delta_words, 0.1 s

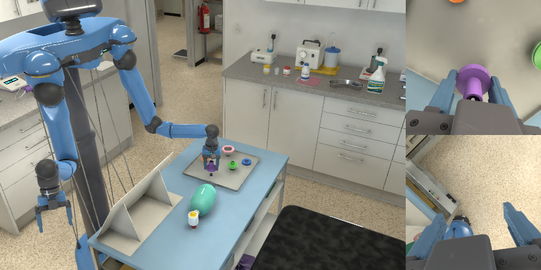R -581 1008 1002, 5 94 -34, -89 -12 -45, 94. L 21 1165 1566, -3 100 2, 99 3 -11, 52. Base. Camera 1222, -1 52 85, 100 2 0

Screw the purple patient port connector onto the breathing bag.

R right 0 L up 24 near 45 tipaway 1 cw 6 tipleft 2 close 12 B500500500
